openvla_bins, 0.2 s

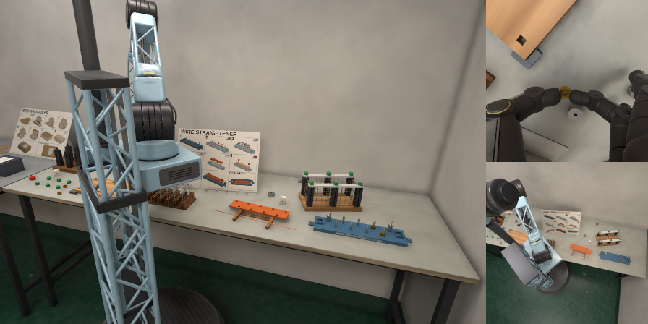R -515 52 1515, -2 93 37, -45 -34 83, 10, tips 0 -20 158, 30 101 173, 0 13 160, -30 100 173. Base. Camera 653, 2 -93 -36

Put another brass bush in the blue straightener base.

132 94 113 128 131 129 0 128 128 128 128 127 128 128 128 128 128 126 129 128 128 128
